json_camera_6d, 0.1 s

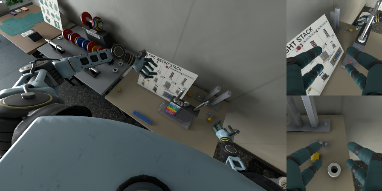R 561 215 675, 49 -41 77, 82 51 -25, 46, tips 19 -31 131, 19 31 131, -19 31 131, -19 -31 131. L 61 -146 570, 85 30 43, -9 89 -44, 42, tips 19 29 131, 19 -29 131, -19 -29 131, -19 29 131. Base. Camera 784, 0 -44 -90
{"right": {"position": [0.561, 0.215, 0.675], "rotation": [0.285, -0.758, -0.586, 0.824, 0.506, -0.254], "gripper": 0.046, "thumb": [0.019, -0.031, 0.131], "index": [0.019, 0.031, 0.131], "middle": [-0.019, 0.031, 0.131], "ring": [-0.019, -0.031, 0.131]}, "left": {"position": [0.061, -0.146, 0.570], "rotation": [0.511, -0.339, -0.790, -0.089, 0.893, -0.441], "gripper": 0.042, "thumb": [0.019, 0.029, 0.131], "index": [0.019, -0.029, 0.131], "middle": [-0.019, -0.029, 0.131], "ring": [-0.019, 0.029, 0.131]}, "base": [0.000, 0.000, 0.000]}

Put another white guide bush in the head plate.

{"right": {"position": [0.562, 0.218, 0.682], "rotation": [0.278, -0.755, -0.594, 0.824, 0.505, -0.256], "gripper": 0.046, "thumb": [0.019, -0.031, 0.131], "index": [0.019, 0.031, 0.131], "middle": [-0.019, 0.031, 0.131], "ring": [-0.019, -0.031, 0.131]}, "left": {"position": [0.060, -0.145, 0.570], "rotation": [0.511, -0.339, -0.790, -0.089, 0.893, -0.441], "gripper": 0.042, "thumb": [0.019, 0.029, 0.131], "index": [0.019, -0.029, 0.131], "middle": [-0.019, -0.029, 0.131], "ring": [-0.019, 0.029, 0.131]}, "base": [0.000, 0.000, 0.001]}
